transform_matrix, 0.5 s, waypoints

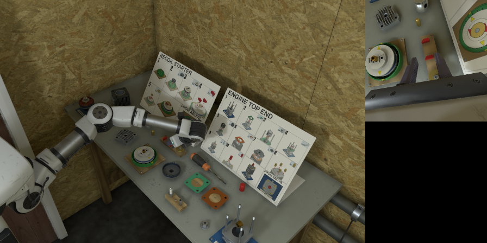R 834 -152 895, 16 67 -72, 97 -24 -1, 38. Base. Camera 26 -820 1886, 61 46 -64, 60 -80 0
matrix: 0.180 0.971 0.156 0.834 0.700 -0.238 0.673 -0.152 0.691 -0.012 -0.723 0.895; gripper: 0.038
base: 0.000 0.000 0.000

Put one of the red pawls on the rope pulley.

matrix: 0.163 0.975 0.149 0.838 0.699 -0.221 0.680 -0.153 0.696 -0.006 -0.718 0.885
